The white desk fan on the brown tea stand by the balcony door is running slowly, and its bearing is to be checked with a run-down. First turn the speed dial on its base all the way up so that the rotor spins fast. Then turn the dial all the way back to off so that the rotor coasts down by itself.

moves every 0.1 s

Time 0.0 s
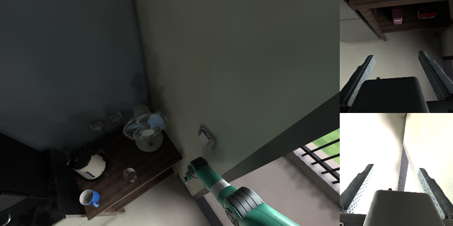C557 R531728292500600500584500554080e551624255 L453727217474588540584500554080e494633153

hold
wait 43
B500500506
B500500515
B500500526
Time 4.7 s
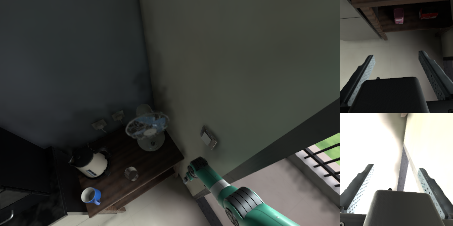C557 R530728292500600500584500555080e551624255 L453727217474588540584500555080e494633153

B500500537
B500500547
B500500556
B500500564
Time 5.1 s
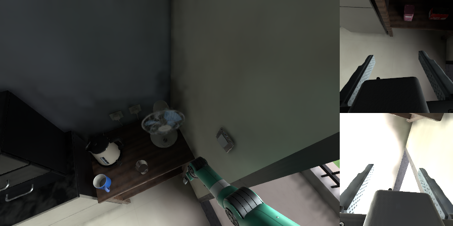C558 R533732287500600500583500555080e555627249 L456731211474588540583500555080e497637148

B500500570
B500500574
B500500578
B500500580
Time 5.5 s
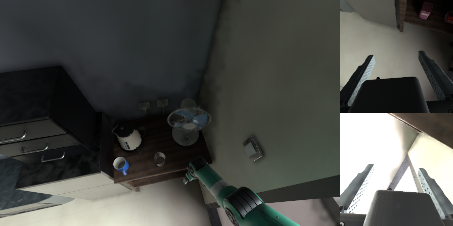C557 R528725293500600500583500556080e551620255 L452724216473588540583500556080e494630154

B500500580
B500500579
B500500576
B500500571
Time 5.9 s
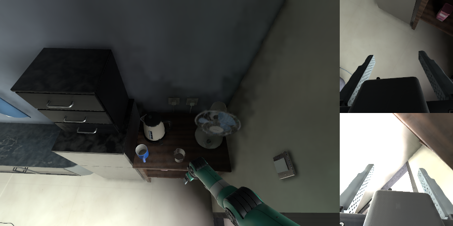C557 R527729287500600500582500557080e550625249 L451728209473588540582500557080e493634148

B500500565
B500500558
B500500550
B500500540
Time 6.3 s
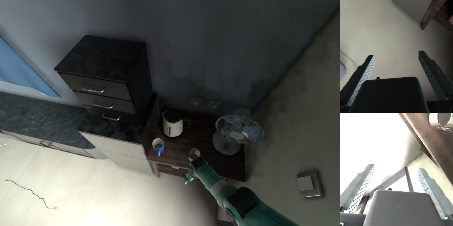C557 R526726289500600500584500555080e547621251 L449725213474588540584500555080e490631150

B500500530
B500500519
B500500509
hold
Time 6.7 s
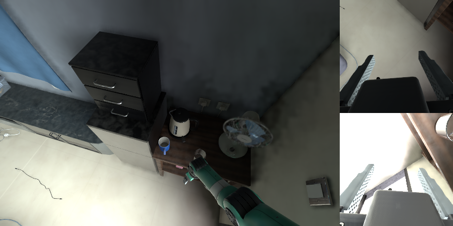C557 R529726288500600500584500554080e549621251 L450725214474588540584500554080e491631150

hold
hold
hold
hold
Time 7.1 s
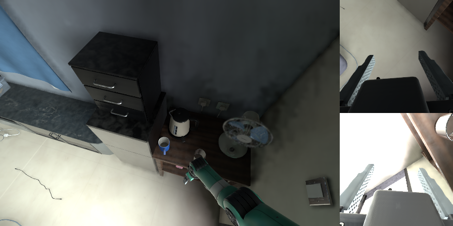C557 R529726288500600500584500554080e549621251 L450725214474588540584500554080e491631150

hold
hold
hold
hold
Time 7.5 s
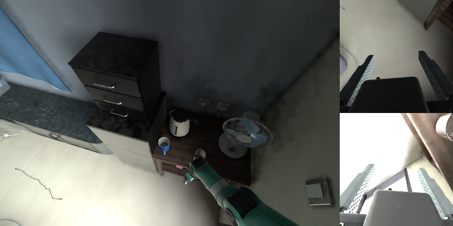C557 R529726288500600500584500554080e549621251 L450725214474588540584500554080e491631150

hold
R504499511503503504500
R509497522506506507471
R517494534509510511500
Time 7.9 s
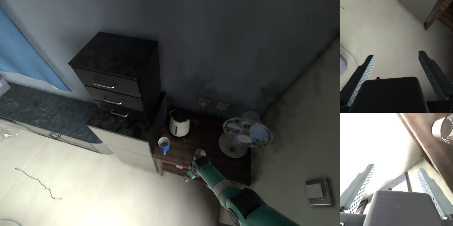C557 R530726293495600504586502551071e551622250 L450725214474588540584500554080e491631150

R524490541512513513500
R532486545515514513500
R538482545517515512500
R543478543518515510500
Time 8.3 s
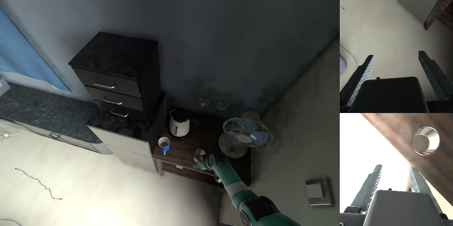C557 R540721307483596522592508537051e560626246 L450725214474588540584500554080e491631150

R547475541519515509500
R552471537519515507500
R556468534520515506500
R559465528520515504500
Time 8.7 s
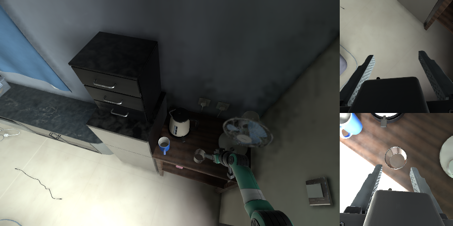C557 R558711319480587545597510523051e568629239 L450725214474588540584500554080e491631150

R561463524521515502500
R563461518520515500500
R564459513520515499500
R564458507519515498500
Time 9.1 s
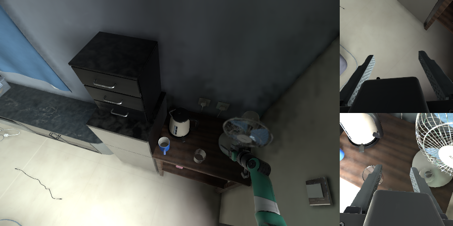C557 R578698325489574566599508508051e571631230 L450725214474588540584500554080e491631150

R563457502518515497500
R563455497518515495500
R561455493517514494500
R552460490515513494500
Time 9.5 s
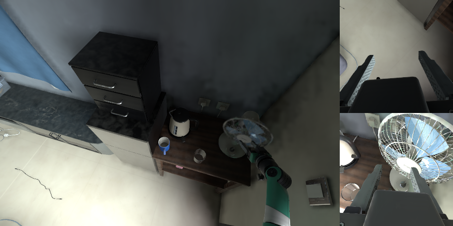C557 R599684324504560580600502493051e570632222 L450725214474588540584500554080e491631150

R541468490511510495500
R525480493507507497500
hold
R504497499
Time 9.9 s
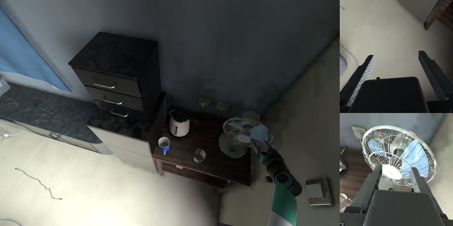C557 R607677322512553584599500486051e569632219 L450725214474588540584500554080e491631150

hold
hold
hold
hold
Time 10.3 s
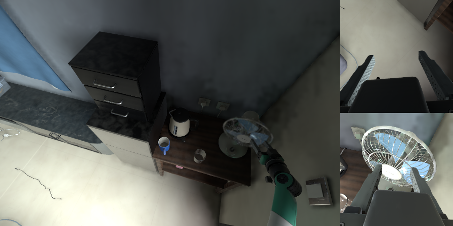C557 R607677322512553584599500485051e569632218 L450725214474588540584500554080e491631150

hold
hold
hold
hold
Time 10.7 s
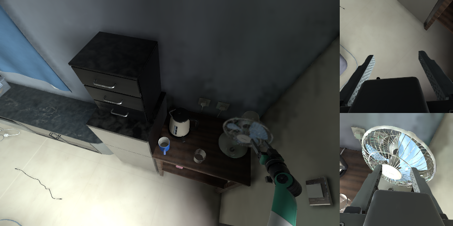C557 R607677322512553584599500485051e569632218 L450725214474588540584500554080e491631150

R500501500 L500501500
R500504500e500504500 L500504500e500504500
R500509500e500509500 L500508500e500509500
R500514500e500515500 L500514500e500514499
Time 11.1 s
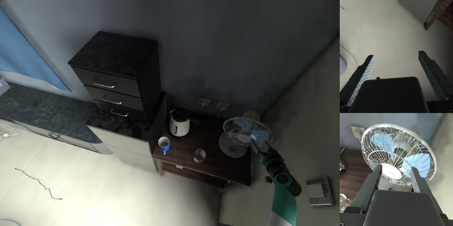C557 R607678322512553584599500485051e569632218 L450726214474588540584500554080e491631150

R500519500e500519500 L500519500e500519499
R500523500e500523500 L500524500e500523500
R500528500e500526501 L500528500e499526501
R500532500e501527501 L500532500e498528503
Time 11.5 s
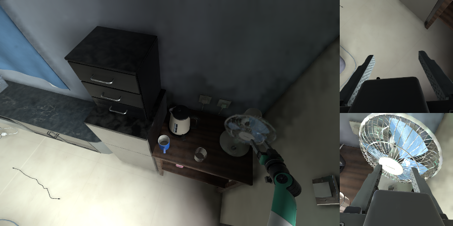C557 R610676320512553584599500485051e571629217 L453724212474588540584500554080e493628149

R500532500e501527501 L500532500e498528503
R500530500e500527501 L500529500e499527502
R500527500e500527500 L500527500e500527500
R500527500e500527500 L500526500e500527500
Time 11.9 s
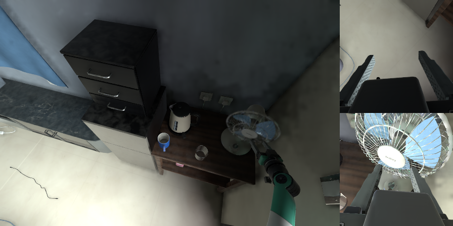C557 R606682322513553584599500485051e567634219 L448730215475588541585500553080e488633152

R500527500e500527500 L500527500e500527500
R500527500e500527500 L500526500e500527500
R500527500e500527500 L500527500e500527500
R500526500e500527500 L500526500e500527500
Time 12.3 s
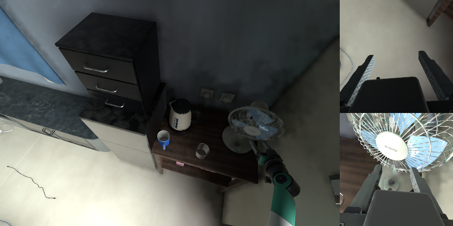C557 R610680324511553584599500487051e574632221 L455728214474588540583500555080e496631151

R500526500e500527500 L500526500e500527500
R500527500e500527500 L500527500e500527500
R500527500e500527500 L500527500e500527500
R500527500e500527500 L500527500e500527500
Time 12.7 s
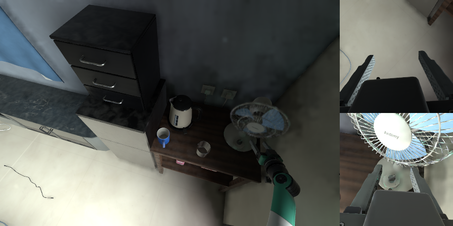C557 R609682323513553584599500485051e570635221 L451730216475588541585500553080e491634153

R500527500e500527500 L500527500e500527501
R500527500e500527500 L500527500e500527500
R500526500e500527500 L500526500e500527500
R500527500e500527500 L500527500e500527500
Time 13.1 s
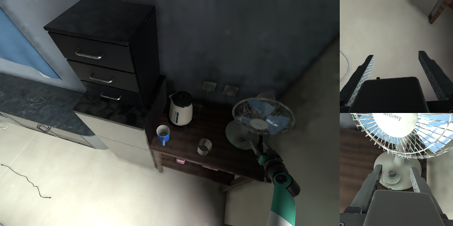C557 R610680325512553584599500485051e572633222 L453728217474588541584500554080e493632154

R500526500e500527500 L500526500e500527500
R500527500e500527500 L500527500e500527500
R500527500e500527500 L500527500e500527500
R500527500e500527500 L500527500e500527500
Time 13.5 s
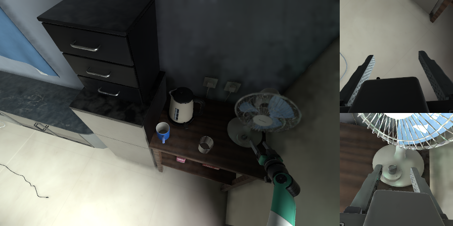C556 R608680327512553584599500486051e571633223 L452729217474588540584500554080e493632155

R500527500e500527500 L500527500e500527500
R500527500e500527500 L500527500e500527500
R500527500e500527500 L500527500e500527500
R500526500e500527500 L500526500e500527500
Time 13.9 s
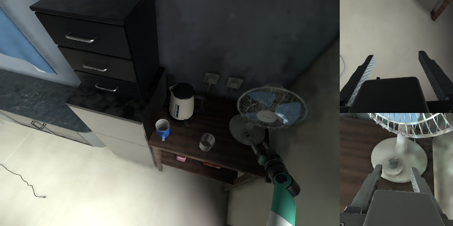C556 R607679322513553584599500484051e568631219 L449727215475588541585500553080e488630152

R500526500e500527500 L500526500e500527499
R500527500e500527500 L500526500e500527500
R500526500e500527500 L500526500e500527499
R500523500e499527499 L500523500e502527498
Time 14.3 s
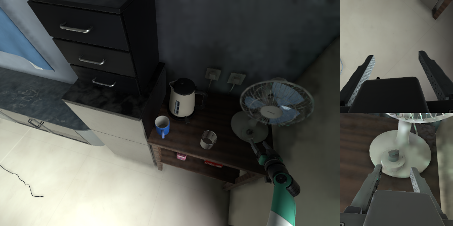C557 R608682323512553584599500486051e570635220 L451730214474588540584500554080e492633151

R500518500e499525499 L500519500e503524496
R500514500e499519499 L500514500e502518497
L500508500
hold
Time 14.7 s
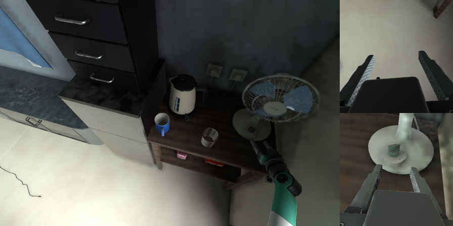C557 R606674325512553584599500486051e568630221 L449722216474588540584500554080e490628152

hold
hold
hold
hold
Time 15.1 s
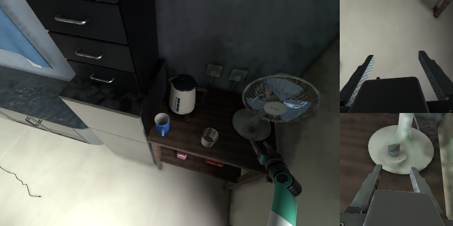C557 R606674325512553584599500486051e568630221 L449723216474588540584500554080e490628152

hold
hold
hold
hold
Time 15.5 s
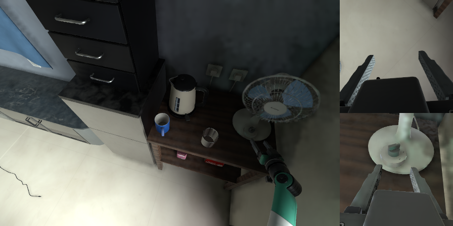C557 R606674325512553584599500486051e568630221 L449723216474588540584500554080e490628152

hold
hold
hold
hold
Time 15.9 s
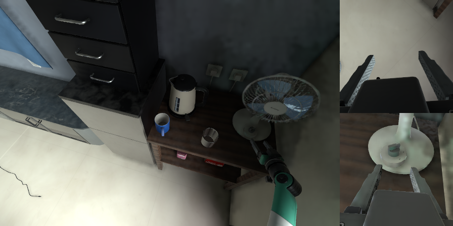C557 R606674325512553584599500486051e568630221 L449723216474588540584500554080e490628152

hold
hold
hold
hold
